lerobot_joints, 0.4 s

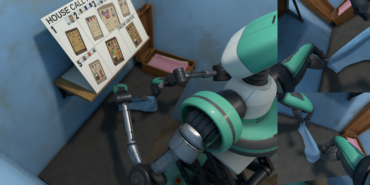R joints 54 9 -69 114 15 -99 77, 404 119 130, -1 17 -98, 100 6 0, 0, tips 13 37 126, 24 49 125, 8 53 127, -10 43 56, -22 42 51. L joints 7 48 0 121 47 -58 -11, 509 274 121, 30 6 -95, -82 52 -22, 0, tips 14 -38 125, 24 -49 125, 7 -50 125, -10 -43 56, -22 -42 51. Torso joints 236. Base. Camera -89 557 912, 54 -36 -76, -58 -81 -3
{"right_j1.pos": 53.5, "right_j2.pos": 9.0, "right_j3.pos": -68.6, "right_j4.pos": 113.8, "right_j5.pos": 15.4, "right_j6.pos": -98.9, "right_j7.pos": 76.6, "right_grip.pos": 0, "right_thumb_x.pos": 12.6, "right_thumb_y.pos": 36.8, "right_thumb_z.pos": 125.6, "right_index_x.pos": 23.6, "right_index_y.pos": 49.0, "right_index_z.pos": 125.3, "right_middle_x.pos": 8.3, "right_middle_y.pos": 52.9, "right_middle_z.pos": 126.5, "right_ring_x.pos": -10.3, "right_ring_y.pos": 43.1, "right_ring_z.pos": 56.1, "right_little_x.pos": -21.9, "right_little_y.pos": 41.6, "right_little_z.pos": 50.9, "left_j1.pos": 6.6, "left_j2.pos": 47.5, "left_j3.pos": -0.3, "left_j4.pos": 121.2, "left_j5.pos": 47.4, "left_j6.pos": -58.2, "left_j7.pos": -10.7, "left_grip.pos": 0, "left_thumb_x.pos": 13.6, "left_thumb_y.pos": -37.8, "left_thumb_z.pos": 125.1, "left_index_x.pos": 24.0, "left_index_y.pos": -48.7, "left_index_z.pos": 125.2, "left_middle_x.pos": 7.0, "left_middle_y.pos": -50.3, "left_middle_z.pos": 125.2, "left_ring_x.pos": -9.9, "left_ring_y.pos": -42.6, "left_ring_z.pos": 56.1, "left_little_x.pos": -21.7, "left_little_y.pos": -41.7, "left_little_z.pos": 51.0, "t1.pos": 236.2, "forward.pos": 0.0, "left.pos": 0.0, "turn_left.pos": 0.0}

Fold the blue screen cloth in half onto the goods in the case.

{"right_j1.pos": 53.5, "right_j2.pos": 9.0, "right_j3.pos": -68.6, "right_j4.pos": 113.9, "right_j5.pos": 15.4, "right_j6.pos": -99.0, "right_j7.pos": 76.6, "right_grip.pos": 0, "right_thumb_x.pos": 16.8, "right_thumb_y.pos": 60.4, "right_thumb_z.pos": 116.9, "right_index_x.pos": 20.5, "right_index_y.pos": 38.9, "right_index_z.pos": 121.6, "right_middle_x.pos": 5.8, "right_middle_y.pos": 41.8, "right_middle_z.pos": 121.0, "right_ring_x.pos": -10.7, "right_ring_y.pos": 42.7, "right_ring_z.pos": 55.6, "right_little_x.pos": -21.5, "right_little_y.pos": 41.6, "right_little_z.pos": 50.9, "left_j1.pos": 6.5, "left_j2.pos": 47.6, "left_j3.pos": -0.3, "left_j4.pos": 121.3, "left_j5.pos": 47.4, "left_j6.pos": -58.2, "left_j7.pos": -10.7, "left_grip.pos": 0, "left_thumb_x.pos": 16.8, "left_thumb_y.pos": -58.9, "left_thumb_z.pos": 117.0, "left_index_x.pos": 20.7, "left_index_y.pos": -39.1, "left_index_z.pos": 121.0, "left_middle_x.pos": 5.6, "left_middle_y.pos": -41.8, "left_middle_z.pos": 120.7, "left_ring_x.pos": -10.0, "left_ring_y.pos": -42.9, "left_ring_z.pos": 56.0, "left_little_x.pos": -21.3, "left_little_y.pos": -41.6, "left_little_z.pos": 51.4, "t1.pos": 236.2, "forward.pos": 22.7, "left.pos": 5.2, "turn_left.pos": -13.1}
